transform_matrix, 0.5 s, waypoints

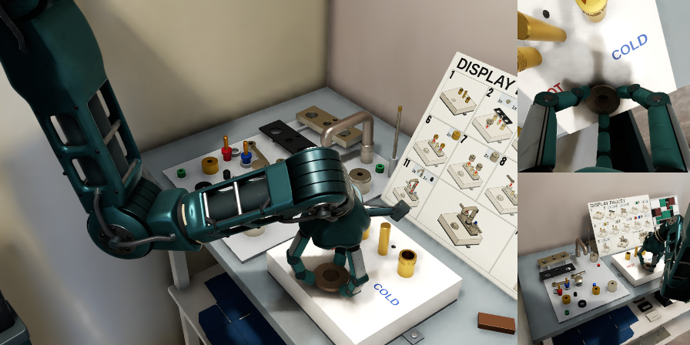R 333 -214 57, 1 1 -100, -94 -35 -1, 45, tips 0 -31 152, 27 15 151, -27 15 152. Base. Camera -131 -602 693, 52 61 -59, 74 -67 -4
matrix: 0.354 -0.935 0.011 0.333 -0.935 -0.354 0.009 -0.214 -0.005 -0.013 -1.000 0.057; gripper: 0.045; thumb: 0.000 -0.031 0.152; index: 0.027 0.015 0.151; middle: -0.027 0.015 0.152
base: 0.000 0.000 0.000

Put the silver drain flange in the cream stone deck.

matrix: 0.354 -0.935 0.011 0.333 -0.935 -0.354 0.009 -0.214 -0.004 -0.013 -1.000 0.057; gripper: 0.051; thumb: 0.000 -0.034 0.152; index: 0.030 0.017 0.152; middle: -0.030 0.017 0.152
